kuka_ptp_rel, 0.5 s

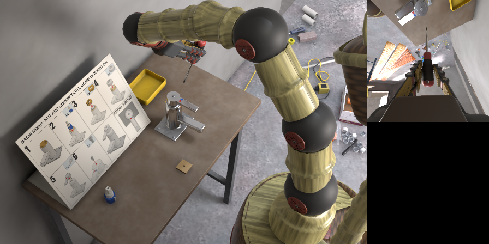R joints 26 14 17 95 -45 70 -48, 435 -399 348, -40 -55 -73, 73 -68 12, 32. Torso joints 266. Base. Camera 171 661 1493, 16 -56 -81, -96 -27 0

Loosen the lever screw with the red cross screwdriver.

PTP_REL {A1 -9.08, A2 6.60, A3 0.17, A4 -4.30, A5 -5.49, A6 9.65, A7 -0.55}
GRIP(21.9)
